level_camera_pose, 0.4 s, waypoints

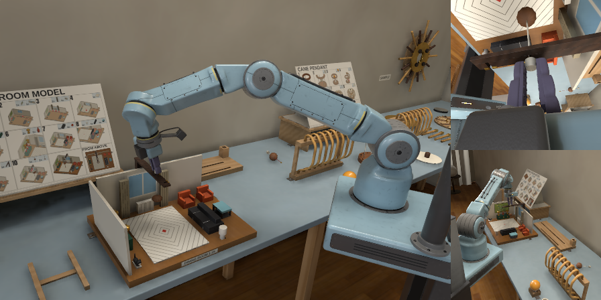R -165 507 991, 19 97 15, -59 -1 81, 12. Base. Camera 702, 3 40 92, 100 -7 0
R459627498519597515441499581012 B500500500

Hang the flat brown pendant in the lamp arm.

R458627497519597515441499581000
